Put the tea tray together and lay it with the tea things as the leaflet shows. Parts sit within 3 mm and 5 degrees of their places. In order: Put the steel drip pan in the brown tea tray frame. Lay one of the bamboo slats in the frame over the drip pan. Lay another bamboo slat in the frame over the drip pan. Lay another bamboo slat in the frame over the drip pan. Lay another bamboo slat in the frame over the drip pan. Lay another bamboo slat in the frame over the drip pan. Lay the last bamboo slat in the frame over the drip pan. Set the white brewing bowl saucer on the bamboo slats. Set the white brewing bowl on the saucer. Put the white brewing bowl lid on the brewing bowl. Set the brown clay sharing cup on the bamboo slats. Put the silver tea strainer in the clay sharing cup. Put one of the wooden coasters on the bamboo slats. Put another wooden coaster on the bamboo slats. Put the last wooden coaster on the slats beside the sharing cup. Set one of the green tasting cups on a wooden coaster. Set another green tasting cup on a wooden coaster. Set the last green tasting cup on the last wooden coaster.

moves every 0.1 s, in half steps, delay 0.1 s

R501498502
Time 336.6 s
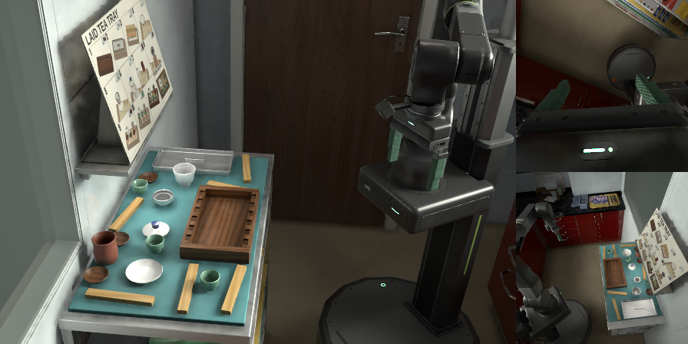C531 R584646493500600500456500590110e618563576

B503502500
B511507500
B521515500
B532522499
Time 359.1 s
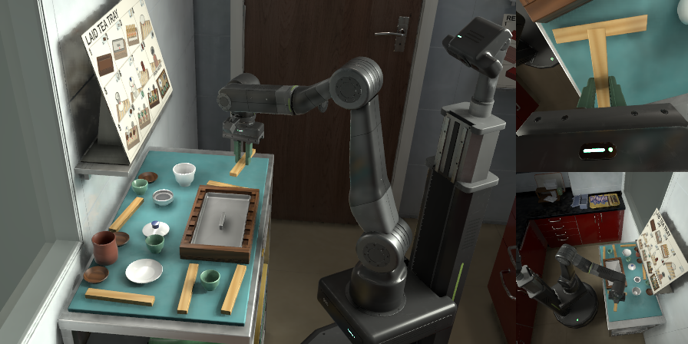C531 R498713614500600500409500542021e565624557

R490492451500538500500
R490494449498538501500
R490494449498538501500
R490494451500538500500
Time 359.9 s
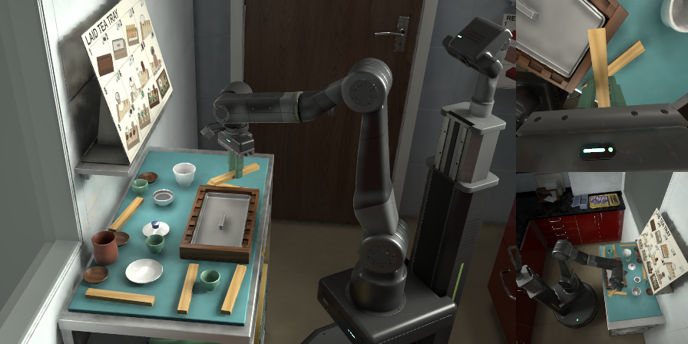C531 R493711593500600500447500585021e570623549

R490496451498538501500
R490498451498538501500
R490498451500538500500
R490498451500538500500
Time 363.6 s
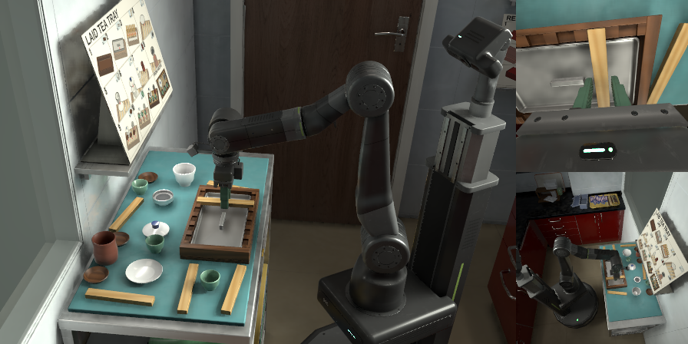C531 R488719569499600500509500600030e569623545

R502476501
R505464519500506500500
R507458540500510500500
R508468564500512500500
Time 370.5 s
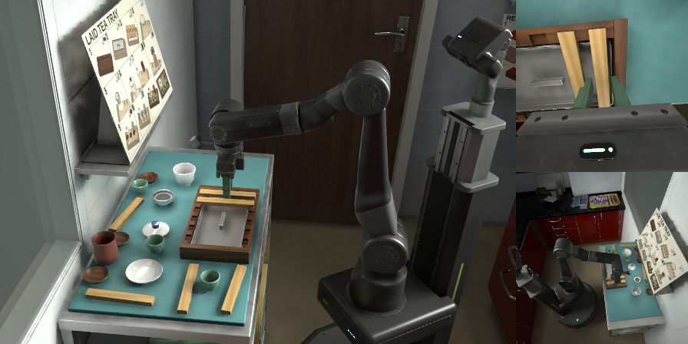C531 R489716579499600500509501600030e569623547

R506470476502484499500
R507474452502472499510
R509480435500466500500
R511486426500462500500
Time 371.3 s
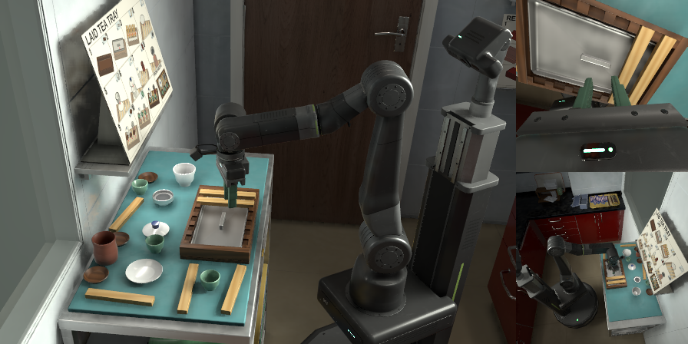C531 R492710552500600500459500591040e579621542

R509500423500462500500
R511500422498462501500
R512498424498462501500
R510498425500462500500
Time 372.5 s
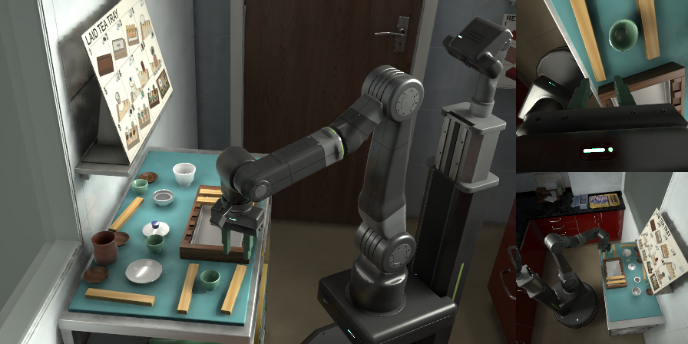C531 R498714506500600500405500531040e579621534

R503534474498478501500
R504526491500490500500
R502514499
R501504502
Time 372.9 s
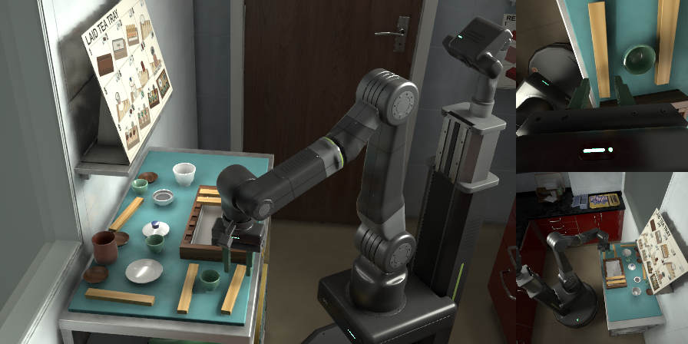C531 R498720502500600500402500521040e576622532

R501500502
hold
hold
R500510500
R500520500
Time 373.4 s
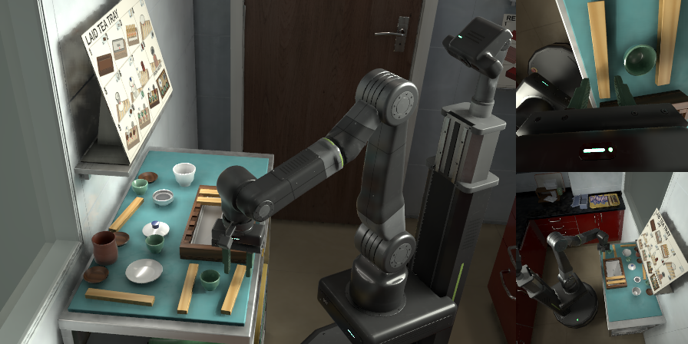C531 R498720502500600500402500521040e576622532

R501524502
R501522502
R500516500
R500510500
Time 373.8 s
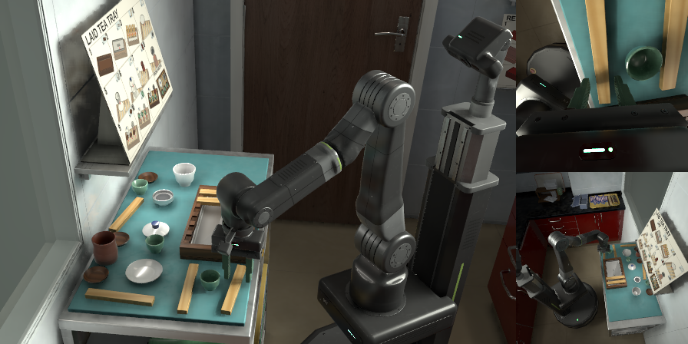C531 R498725502500600500402500521040e574622531

hold
hold
R500498500500500500460
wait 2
R502500501
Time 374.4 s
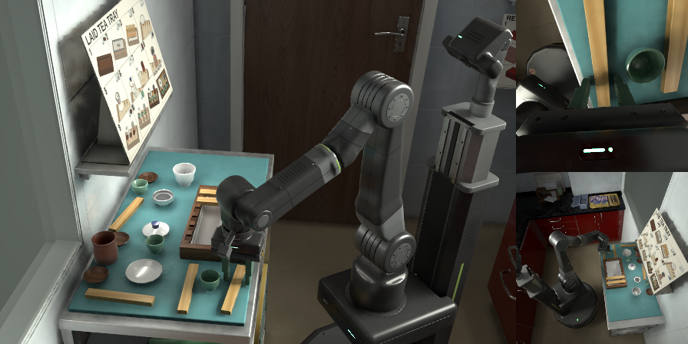C531 R498726502500600500402500521040e573622530

hold
hold
hold
hold
R500486500
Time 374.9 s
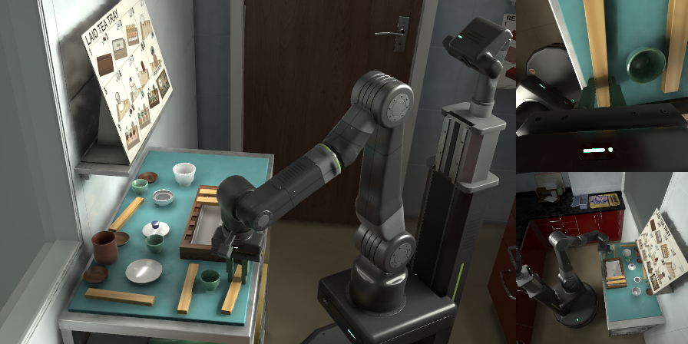C531 R498726502500600500402500521021e574622531

R501474502500502500500
R501462502500510500500
R502456506500520500500
R500458515500528500500
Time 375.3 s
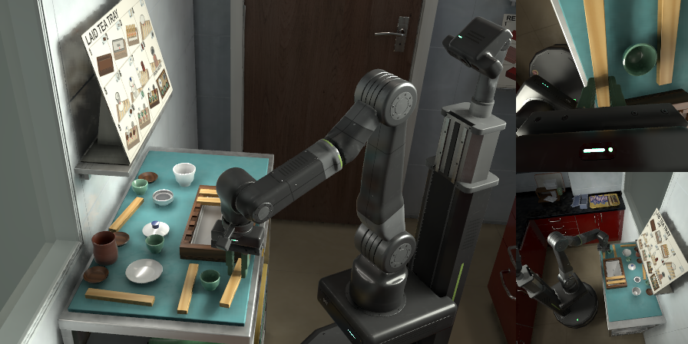C531 R498719503500600500404500529021e577622533

R499462525500532500500
R497470534500534500500
R496478538500536500500
R497484540500536500500
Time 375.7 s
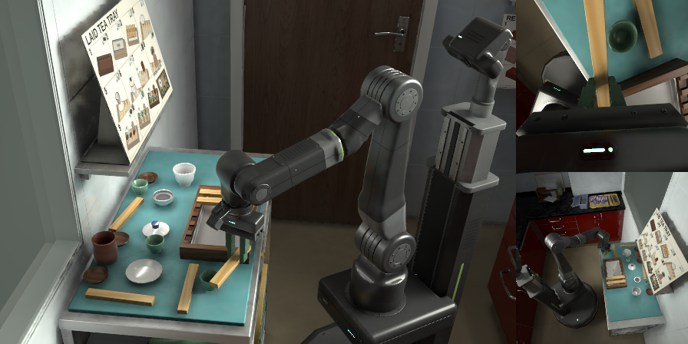C531 R497713509500600500415500552021e580621536

R497486542500536500500
R498490544500536500500
R496494545500536500500
R496496545502534499500
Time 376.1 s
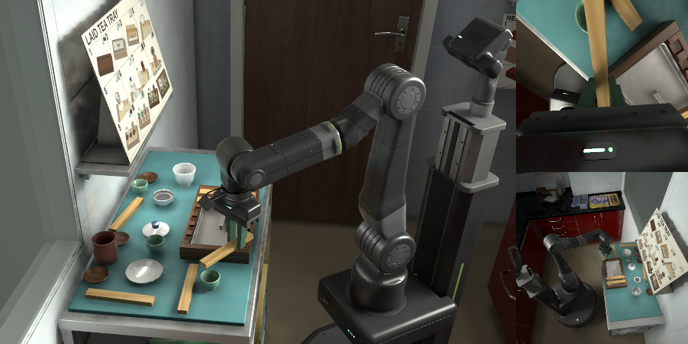C531 R496710519500600499432501573021e582621538

R496496545502534499500
R498498544500536500500
R498498544500536500500
R496498545500536500500
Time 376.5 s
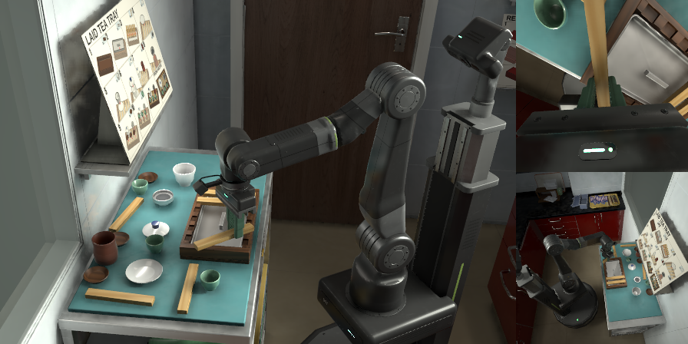C531 R496710528500600499454501589021e582621539

R496500545500536500500
R496500545500536500500
R498502544502534501500
R498502544502534499500
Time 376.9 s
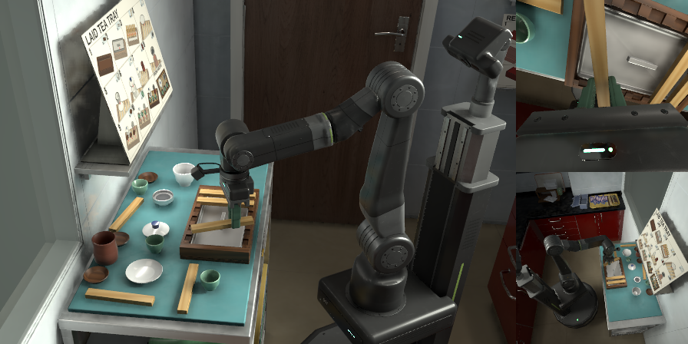C531 R495710538500600499479501598021e582621540

R497504542500536500500
R495506541500534500500
R498508536500528500500
R498508523502520499500
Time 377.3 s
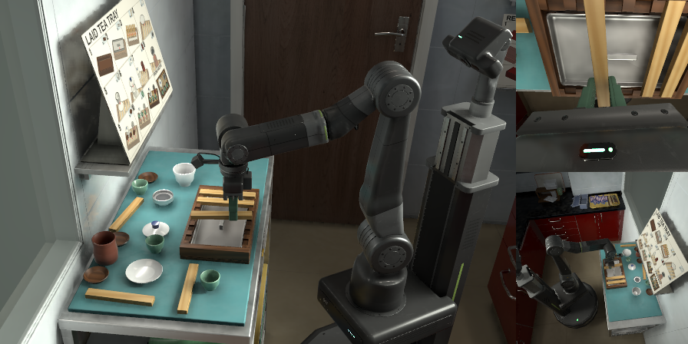C531 R494712548500600499505501600021e580621541

R499508513502514499500
hold
hold
hold
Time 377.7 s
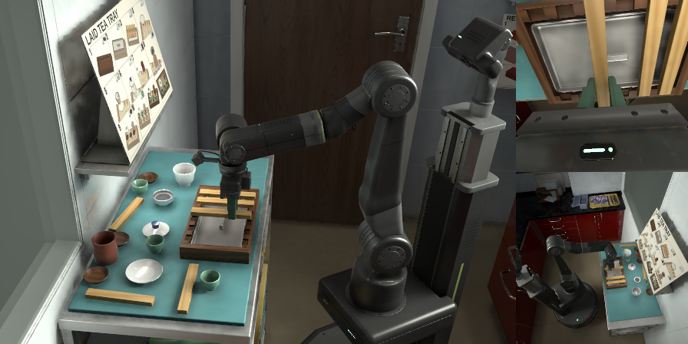C531 R494713549500600500510500600021e579621541

R502508499501500502500
R502514499
R500516500
R500514500
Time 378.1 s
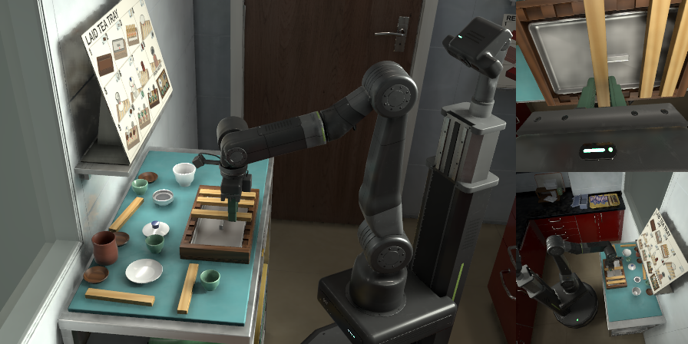C531 R494715549500600500510500600021e579621541

R500512500
R500512500
R502510499
R502508499
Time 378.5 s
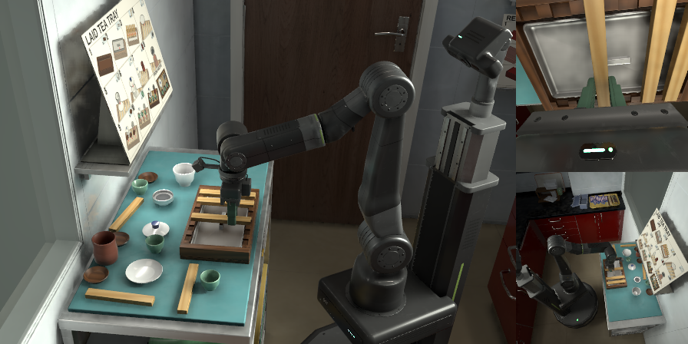C531 R494718549500600500509500600021e578621541

hold
hold
R500500500500500500514
R500500500500500500509
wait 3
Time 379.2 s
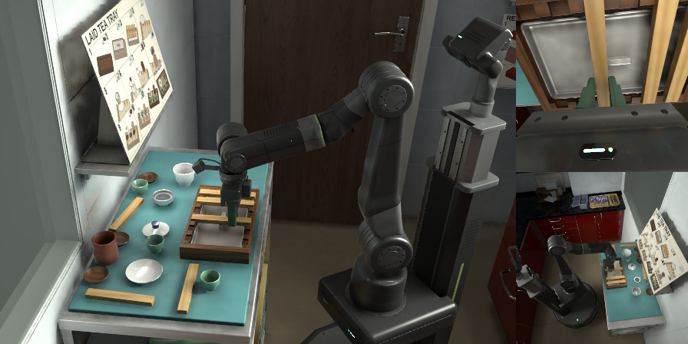C531 R494718549500600500509500600030e577621541

hold
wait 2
R502486499
R499474496
R481464476
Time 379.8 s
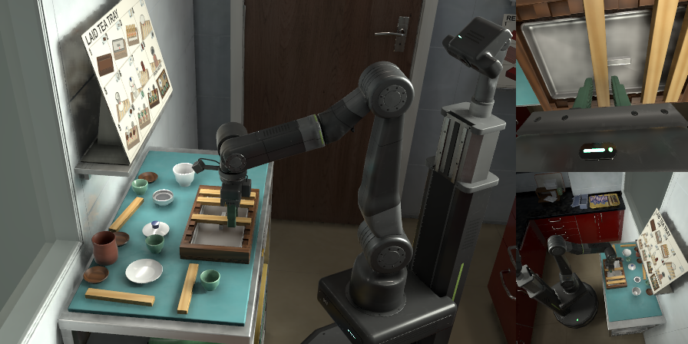C531 R493717549500600500510500600030e578621541

R458464456500500500510
R439474438500502500500
R429486426
R424494422500502500500
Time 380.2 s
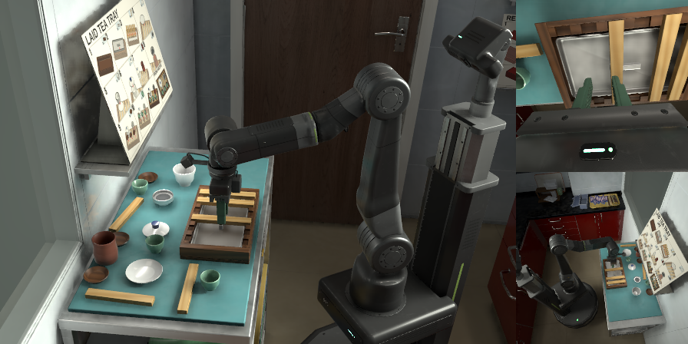C531 R483710538500600500510500599040e569623538

R424498422
R426500423498502501500
R426500423498504501500
R426500423
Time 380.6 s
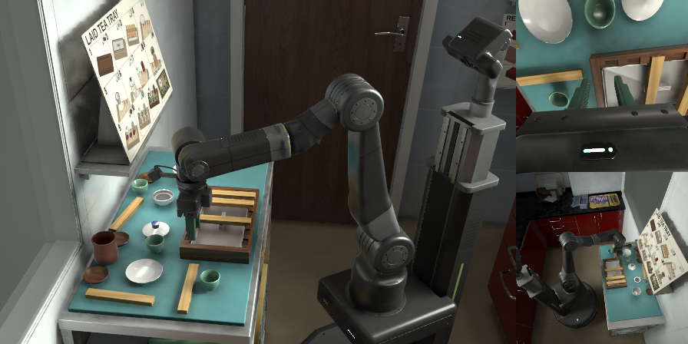C531 R467710522500600500512500599040e554628530

R426502421
R426502421499502502500
R426502423
R426506423498502501500
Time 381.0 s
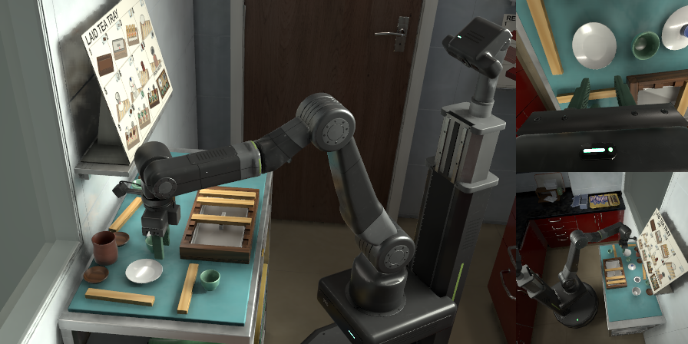C531 R448710502500600500514500599040e538637521

R428514427500502500500
R436530435
R450540448499502502500
R472538468
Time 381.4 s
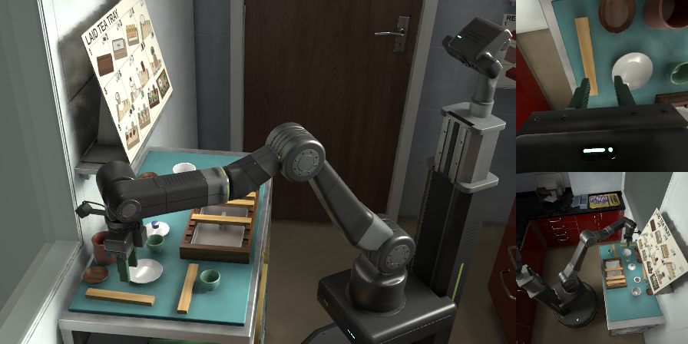C531 R435715489500600500515500599040e524650511

R491530490
R500516500
hold
hold
